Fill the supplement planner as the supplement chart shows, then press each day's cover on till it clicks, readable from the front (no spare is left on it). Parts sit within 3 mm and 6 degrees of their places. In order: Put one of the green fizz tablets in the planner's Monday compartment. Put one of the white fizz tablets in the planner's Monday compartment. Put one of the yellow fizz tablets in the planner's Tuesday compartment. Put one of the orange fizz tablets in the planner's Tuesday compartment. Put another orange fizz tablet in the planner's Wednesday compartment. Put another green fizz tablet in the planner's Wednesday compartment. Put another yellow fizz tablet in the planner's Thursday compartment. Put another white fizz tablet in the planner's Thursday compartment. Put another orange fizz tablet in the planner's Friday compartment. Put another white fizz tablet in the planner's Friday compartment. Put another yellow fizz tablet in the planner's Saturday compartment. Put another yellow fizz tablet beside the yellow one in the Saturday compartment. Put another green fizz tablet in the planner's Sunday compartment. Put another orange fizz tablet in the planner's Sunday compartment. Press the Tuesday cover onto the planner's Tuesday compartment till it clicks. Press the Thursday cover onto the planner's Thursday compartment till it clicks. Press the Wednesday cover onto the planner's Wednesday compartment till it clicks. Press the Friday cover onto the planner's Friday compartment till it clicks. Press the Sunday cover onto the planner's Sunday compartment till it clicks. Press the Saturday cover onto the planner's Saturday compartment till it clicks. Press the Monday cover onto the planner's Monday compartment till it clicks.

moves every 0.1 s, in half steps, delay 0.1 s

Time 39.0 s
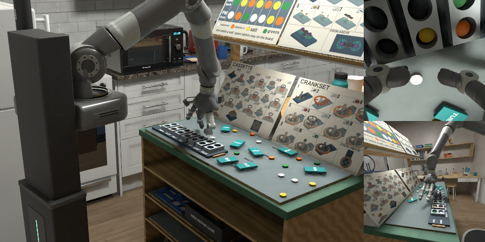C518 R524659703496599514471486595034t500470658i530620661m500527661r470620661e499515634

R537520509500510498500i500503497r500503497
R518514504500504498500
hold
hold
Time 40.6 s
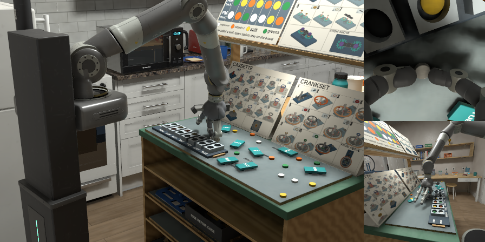C518 R531667705497599514477486596014t500478659i530625657m500515661r470625657e504524637

R496488499i500493506r500493506
R488472497t500504498i500493506m500493497r500493506
R462458487i500492506r500492506
R431452477i500492506r500492506
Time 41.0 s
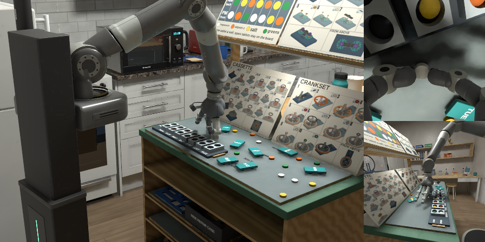C518 R529663704497599514477486596014t500477658i530618663m500514660r470618663e503521637

R407464469i500493505r500493505
R399482467i500493504r500493504
R418500472
R446512483i500496503r500495503
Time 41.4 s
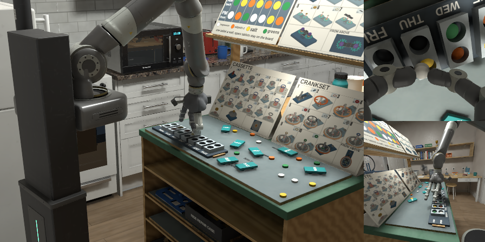C518 R509657698497599514477485596013t500477658i530608670m500514661r470608670e493507635

R475516492i500494503r500494503
R493516496498500501500i500496502
hold
Ri500498501r500498501
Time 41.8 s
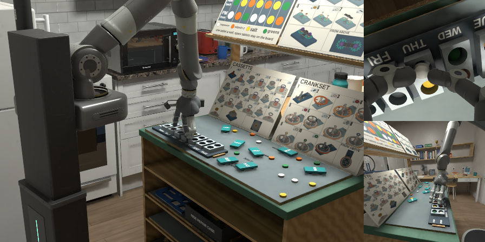C518 R504660696497599513478486596013t500477658i530602673m500514661r470601673e491506638

R500500500
hold
Rt500503499m500495498
Rt500501499i500501500m500498499
R500498502t500499500m500501500
R500496502t500498500m500502500
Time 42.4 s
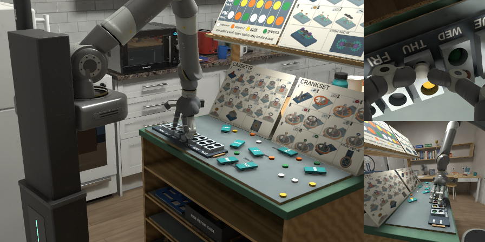C518 R504660696497599513478486596014t500477658i530601674m500514661r470600674e491506639

R500496500t500496500m500504500
R503494497t500490501i500510493m500513500r500511493
R510490494t500493500i500513491r500518489
R533492481t500497499i500515490r500519488
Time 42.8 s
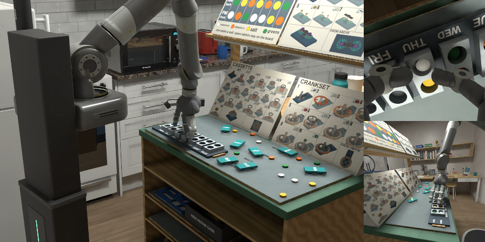C518 R504659696497599513477486596028t500471659i530606670m500522661r470606670e491506638

R562494465t500500499i500513491m500503499r500513490
R583498452i500510492r500507494e538520435
R596500445r500504497
R602500442
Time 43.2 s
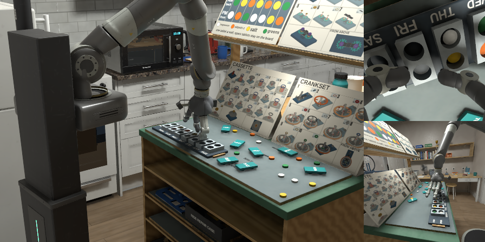C518 R519658687497599513477486596034t500470657i530622659m500527660r470620661e496508629

R602500444i500504496
R600500444
R600500444
R600500444i500503497
